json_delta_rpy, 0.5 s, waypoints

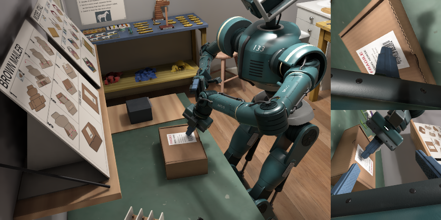R 328 -70 181, 58 81 -4, 11 -3 99, 110. L 412 24 99, 25 -39 -89, -45 77 -46, 0. Base. Camera 850 1035 884, -28 -81 -52, -93 37 -9

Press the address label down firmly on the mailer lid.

{"right": {"position": {"x": 0.6, "y": -0.2, "z": -0.5}, "rotation": {"roll": -0.3, "pitch": 0.0, "yaw": 0.0}}, "left": {"position": {"x": 0.1, "y": -0.2, "z": -14.2}, "rotation": {"roll": 0.0, "pitch": 0.2, "yaw": -0.1}}, "base": {"forward": -0.4, "left": 0.3, "turn_left": 0.0}}
